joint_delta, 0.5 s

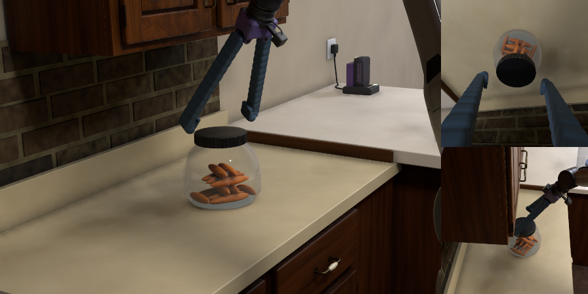R joints 80 26 93 15 30 -24, 244 -878 1125, 22 -49 -84, 91 41 0, 164. Torso joints 127. Camera 618 869 1507, -20 -95 -25, -98 22 -3

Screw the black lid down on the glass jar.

R562538434678632126459
